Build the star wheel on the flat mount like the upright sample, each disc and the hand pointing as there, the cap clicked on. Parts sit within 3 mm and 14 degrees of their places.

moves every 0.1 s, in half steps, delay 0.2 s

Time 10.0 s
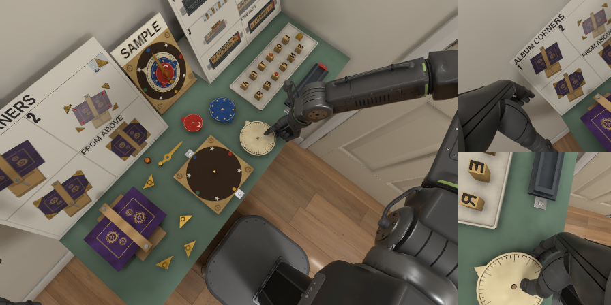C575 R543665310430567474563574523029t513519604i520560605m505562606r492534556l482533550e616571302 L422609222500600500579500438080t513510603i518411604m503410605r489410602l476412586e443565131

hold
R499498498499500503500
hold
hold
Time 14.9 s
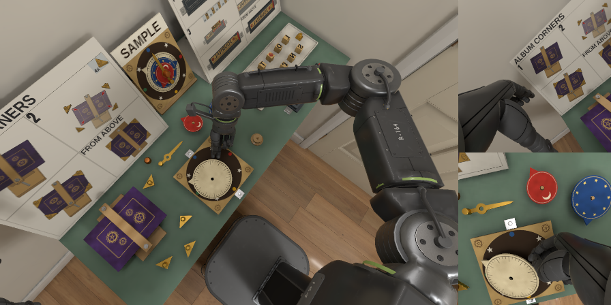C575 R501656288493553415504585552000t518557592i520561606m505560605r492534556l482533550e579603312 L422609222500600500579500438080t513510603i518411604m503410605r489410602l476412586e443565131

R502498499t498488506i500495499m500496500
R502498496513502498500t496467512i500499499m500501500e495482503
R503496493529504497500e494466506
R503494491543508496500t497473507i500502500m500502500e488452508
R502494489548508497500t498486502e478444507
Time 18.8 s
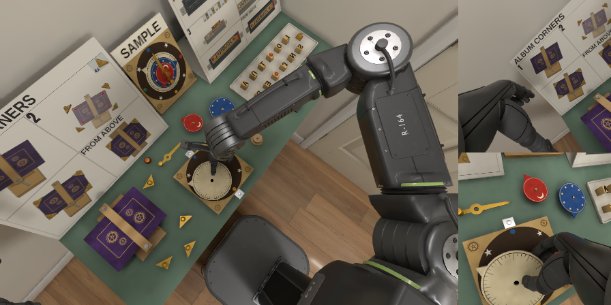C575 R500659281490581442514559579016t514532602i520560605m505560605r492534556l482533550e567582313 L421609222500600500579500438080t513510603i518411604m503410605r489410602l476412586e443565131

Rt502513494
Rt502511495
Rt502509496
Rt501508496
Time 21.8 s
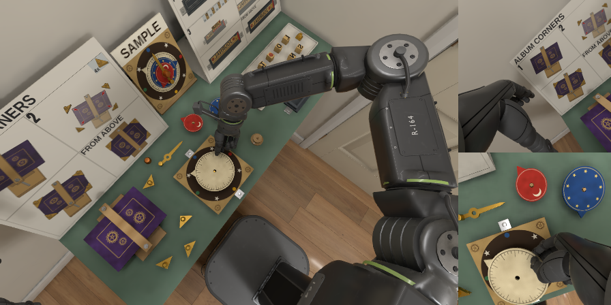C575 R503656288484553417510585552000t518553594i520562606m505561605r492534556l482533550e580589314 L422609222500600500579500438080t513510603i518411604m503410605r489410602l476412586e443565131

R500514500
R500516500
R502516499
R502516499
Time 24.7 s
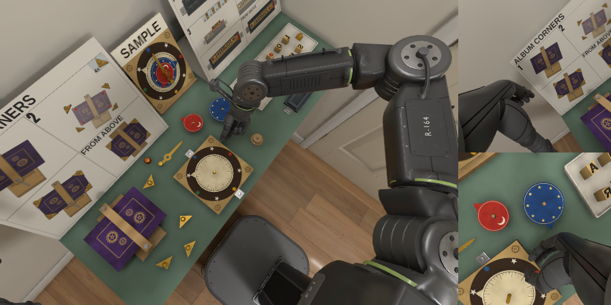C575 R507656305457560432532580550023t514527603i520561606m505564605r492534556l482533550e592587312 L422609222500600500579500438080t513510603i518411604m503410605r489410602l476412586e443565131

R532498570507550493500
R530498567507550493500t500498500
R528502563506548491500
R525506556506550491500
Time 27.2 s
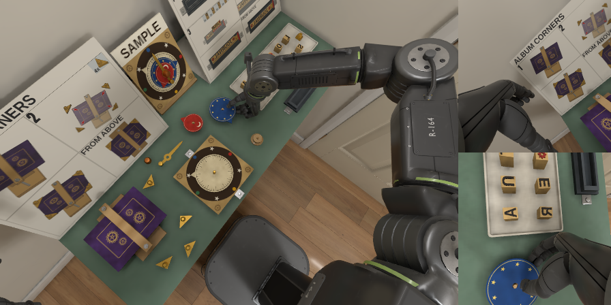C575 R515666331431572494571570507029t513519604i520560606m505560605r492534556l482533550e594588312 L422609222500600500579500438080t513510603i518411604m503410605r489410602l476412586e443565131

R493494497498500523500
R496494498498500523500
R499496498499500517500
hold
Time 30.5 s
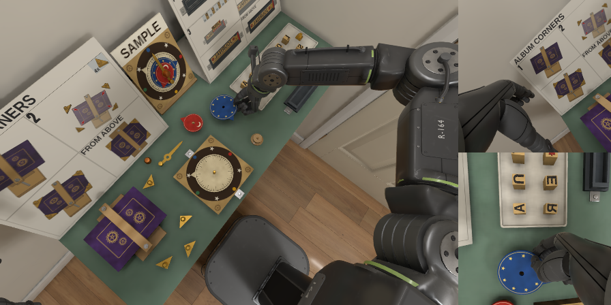C575 R512658331422561486560579511000t518554594i520563606m505562605r492534556l482533550e599588311 L422609222500600500579500438080t513510603i518411604m503410605r489410602l476412586e443565131

R491470472500448500500
R486474461501448502500
R483480453500450500500e477488505 Le499502503
R481484446500450500500
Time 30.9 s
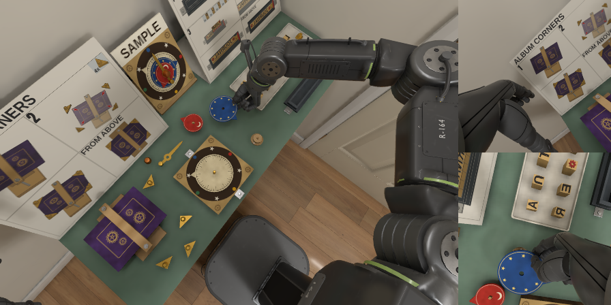C575 R511654327429561465554579527000t518554594i520563606m505562605r492534556l482533550e598587311 L422609222500600500579500438080t513510603i518411604m503410605r489410602l476412586e443565131

R479488439500450500500
R480494437500448500500
R479498435500448500500
R477498436500448500500
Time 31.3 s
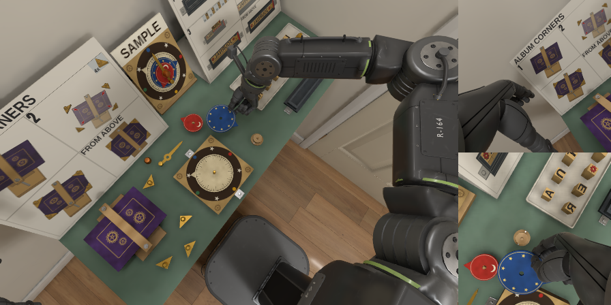C575 R508652317444561444543579543000t518554594i520563606m505562605r492534556l482533550e594586312 L422609222500600500579500438080t513510603i518411604m503410605r489410602l476412586e443565131

R477498436500448500500
R477498436500450500500
R479500435500450500500
R480500437498450501500
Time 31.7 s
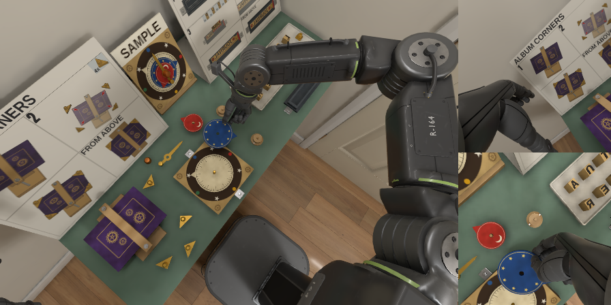C575 R505652307460561432531579553000t518554594i520563606m505562605r492534556l482533550e587586313 L422609222500600500579500438080t513510603i518411604m503410605r489410602l476412586e443565131

R479500439498448501500e449492503
R481500443498448501500e446496502
R482502447500448500500e445496500
R482504452500450500500
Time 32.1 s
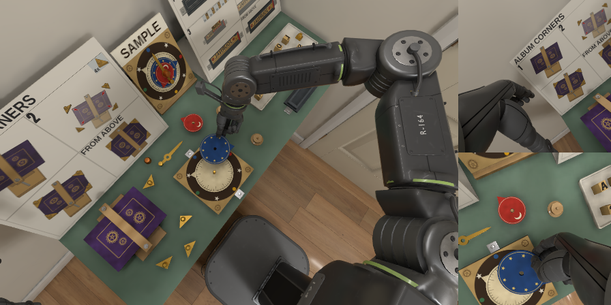C575 R502652297481561423514580559000t518554594i520563606m505562605r492534556l482533550e580585314 L422609222500600500579500438080t513510603i518411604m503410605r489410602l476412586e443565131

R483506456500450500500
R483508461500450500500e439492495
R487512466500450500500e441488494
R490514473501450502500e444488492
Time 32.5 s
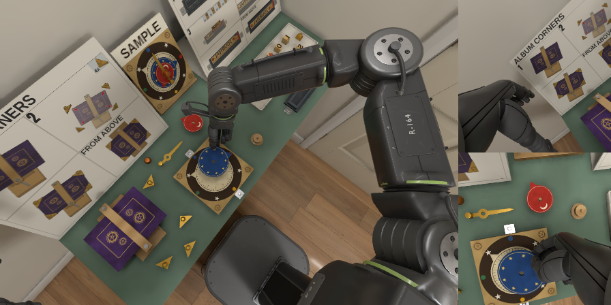C575 R500653289504561421497580560000t518554594i520563606m505562605r492534556l482533550e571585313 L422609222500600500579500438080t513510603i518411604m503410605r489410602l476412586e443565131

R492516481501452502500e451494492
R496516486500458500500e456492491
R497512492500468500500e461494492
Re475494495
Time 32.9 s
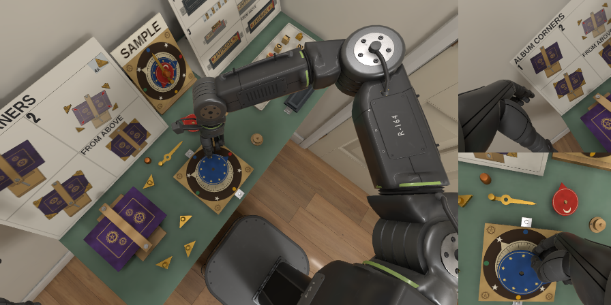C575 R498655285526561425480579557000t518554594i520563606m505562605r492534556l482533550e563583312 L421609222500600500579500438080t513510603i518411604m503410605r489410602l476412586e443566131

hold
hold
hold
hold
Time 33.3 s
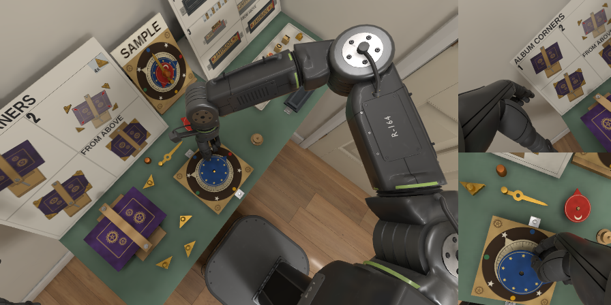C575 R498657285534561428474580555000t518554594i520563606m505562605r492534556l482533550e560582312 L422609222500600500579500438080t513510603i518411604m503410605r489410602l476412586e443565131

R502504499
R502510499
R502514499
R502516499500498500500
R504516499
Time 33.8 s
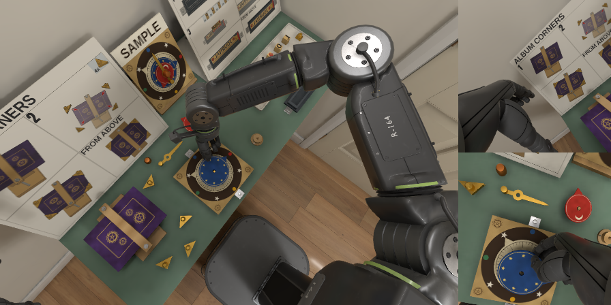C575 R498658285534561428474580555000t518554594i520563606m505562605r492534556l482533550e560583312 L421609222500600500579500438080t513510603i518411604m503410605r489410602l476412586e443565131

R504516499
hold
hold
hold
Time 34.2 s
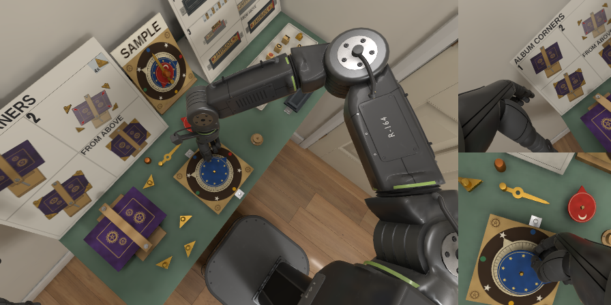C575 R498661285534560428474580554000t518554594i520563606m505562605r492534556l482533550e560585312 L421609222500600500579500438080t513510603i518411604m503410605r489410602l476412586e443565131

hold
R502500499t500502499i500498500m500499500
R500500500t500499500i500499500m500501500
Ri500501500
R499500503t500498500i500502500m500502500
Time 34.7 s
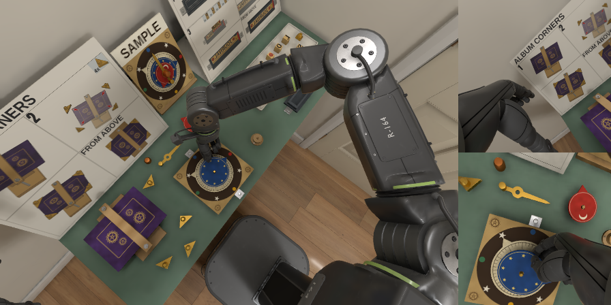C575 R498661285534561428474580555000t518554594i520563606m505562606r492534556l482533550e559585312 L421609222500600500579500438080t513510603i518411604m503410605r489410602l476412586e443565131

R497500507t500498501i500503500m500504500
R496500512t500497501i500503500m500505500
R494500516t500497501i500503500m500507500
R493500519i500501500m500508501
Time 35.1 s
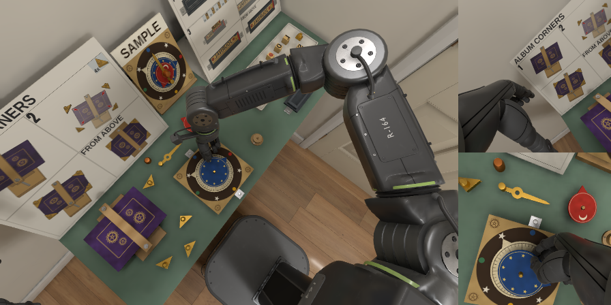C575 R498661285534560428474580555000t518552594i520565606m505562605r492534556l482533550e559585311 L421609222500600500579500438080t513510603i518411604m503410605r489410602l476412586e443565131

R493498519i500498500m500508501
R492494520500502500500i500497500m500506500
R492482524503508501500i500496500m500505500
R492472532504516502500i500496500
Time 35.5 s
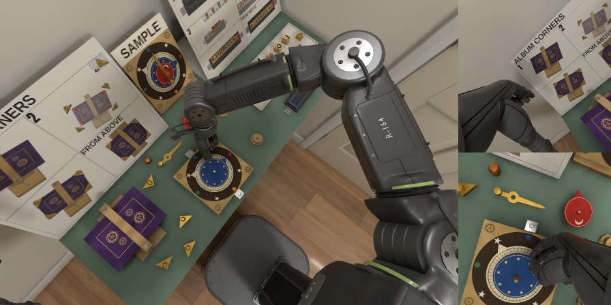C575 R497661288534560428474580554004t518549595i520566606m505567605r492534556l482533550e558585311 L421609222500600500579500438080t513510603i518411604m503410605r489410602l476412586e443565131

R487468552507524503500t499493503i500496500m500499500
R480472575509530503500t497480507m500495500
R473480600511532502500t496476508m500493500e488494496
R467490613512534504500t497479506m500493500e477500494
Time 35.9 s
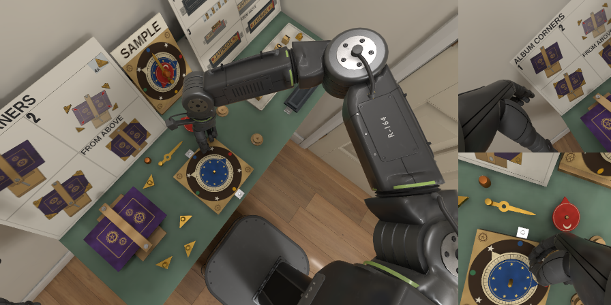C575 R494657295527562427478578559007t517546597i520561606m505570605r492534556l482533550e560584312 L422609222500600500579500438080t513510603i518411604m503410605r489410602l476412586e443565131

R466498616512536504500t498486503m500494500
R469506612512536504500m500496500
R475516596513536501500t499496501
R480526575513534501500
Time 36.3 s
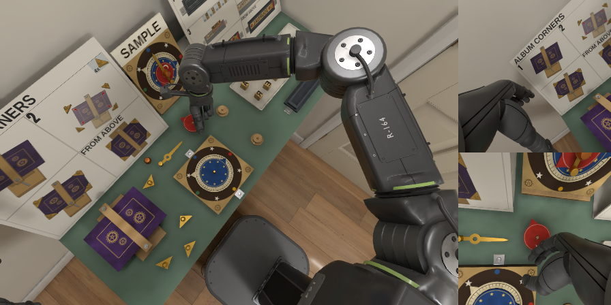C575 R488656313512567427489574566026t513522604i520560606m505562605r492534556l482533550e556585311 L421609222500600500579500438080t513510603i518411604m503410605r489410602l476412586e443565131

R487532549513532501500t500498500m500499500
R493534529510526501500t500499500
R499526513507518500500
hold
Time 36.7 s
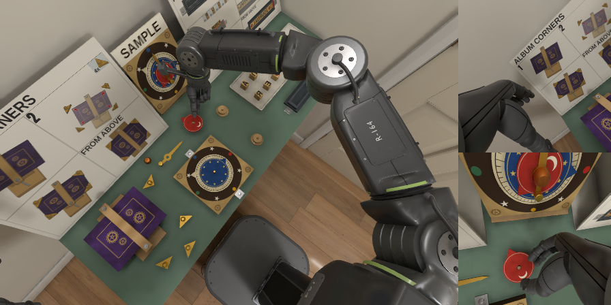C575 R485660325498571430502570571029t513519605i520560606m505560605r492534556l482533550e552588309 L421609222500600500579500438080t513510603i518411604m503410605r489410602l476412586e443565131

hold
R502500499
hold
hold
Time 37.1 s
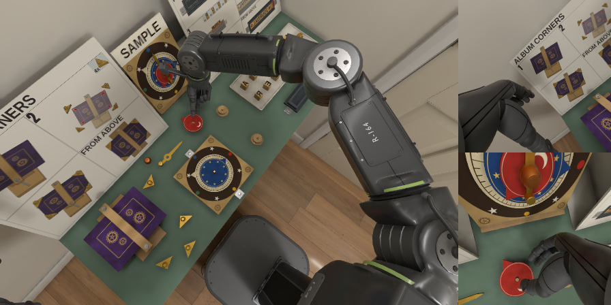C575 R484662326494573432506568573029t513519605i520560606m505560605r492534556l482533550e552589309 L421609222500600500579500438080t513510603i518411604m503410605r489410602l476412586e443565131

R502506496
R501512494
R500518493
R500520493
R502514489
R502506484498500501500
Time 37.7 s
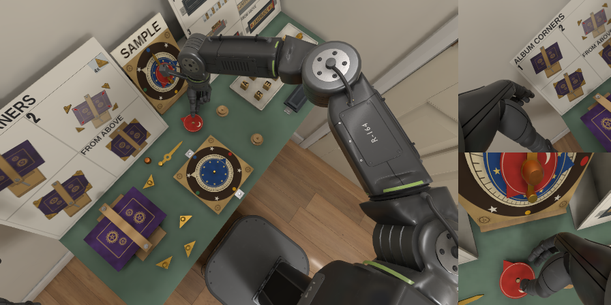C575 R484665326494573432506568573029t513519605i520560606m505560605r492534556l482533550e551590309 L422609222500600500579500438080t513510603i518411604m503410605r489410602l476412586e443565131

R502500482496500501500
R501498483494500502500
R500496486488500501500
R501496490482500502500
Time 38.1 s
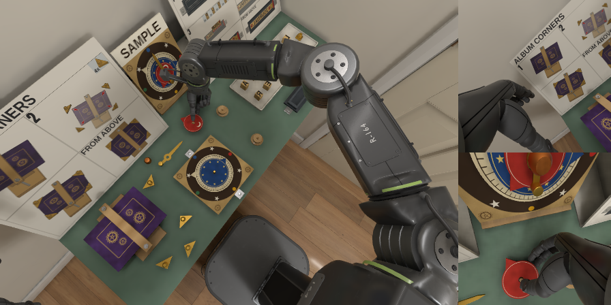C575 R484666324494572431506569572029t513519605i520560606m505560605r492534556l482533550e552591309 L422609222500600500579500438080t513510603i518411604m503410605r489410602l476412586e443565131

R500496493478500503500
R502496496478500503500
R502496496484500501500
hold
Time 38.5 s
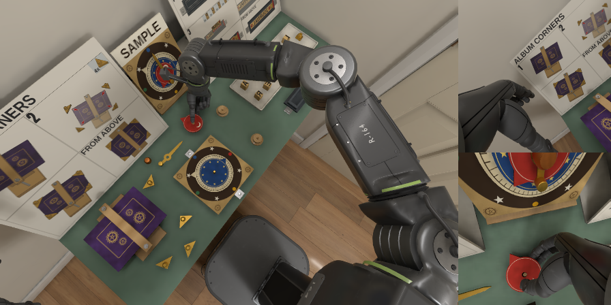C575 R484665322493565424505576565029t513519605i520560606m505560605r492534556l482533550e551593309 L421609222500600500579500438080t513510603i518411604m503410605r489410602l476412586e443565131

R502496496496500501500
hold
hold
hold
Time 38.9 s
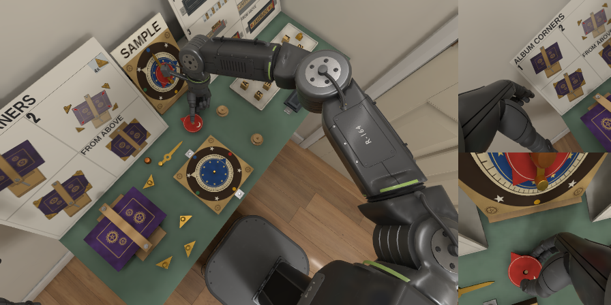C575 R484665321493561421505580560029t513519605i520560606m505560605r492534556l482533550e550594309 L421609222500600500579500438080t513510603i518411604m503410605r489410602l476412586e443565131

Rt500508501
Rt502516497
Rt502519495
Rt503519494
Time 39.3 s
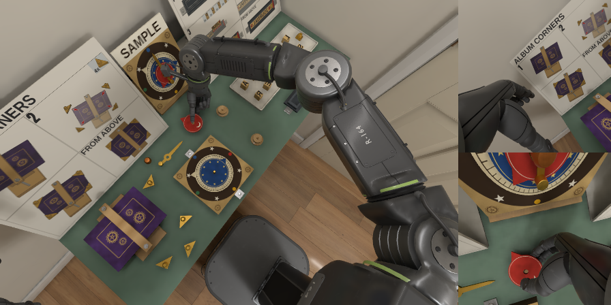C575 R484665321493560421505580560022t513525605i520560606m505560605r492534556l482533550e550594309 L421609222500600500579500438080t513510603i518411604m503410605r489410602l476412586e443565131

Rt503517493
Rt503514493
Rt503513493
Rt502510495
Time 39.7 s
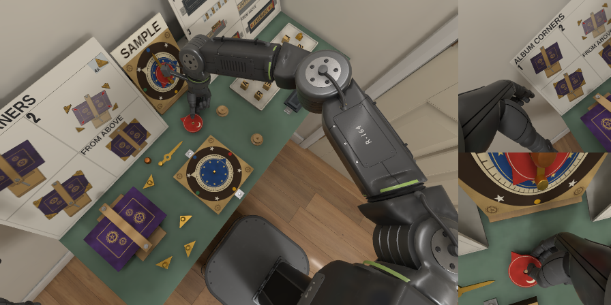C575 R484665321493560421505580560000t517549596i520560606m505560605r492534556l482533550e550594309 L421609222500600500579500438080t513510603i518411604m503410605r489410602l476412586e443565131

Rt501510495
Rt501509494
Ri499497499
Rt501506496m500497499
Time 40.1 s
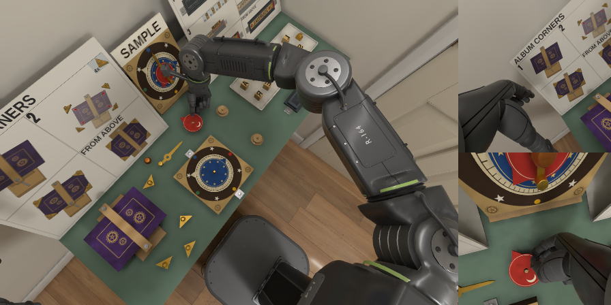C575 R484665321493560421505580560000t518554594i521563606m505562606r492534556l482533550e550594309 L421609222500600500579500438080t513510603i518411604m503410605r489410602l476412586e443565131

Rt500505497
Rt500504498
R502498499
R502494499503500501500e493492500
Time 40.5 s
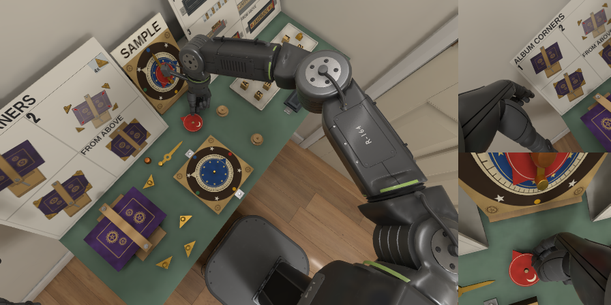C575 R484665321493560421505580560000t518556593i520563605m505563606r492534556l482533550e550594309 L421609222500600500579500438080t513510603i518411604m503410605r489410602l476412586e443565131

R502488499504500499500
R501482497506500501500
R502480496507500500500
R502478496507500500500
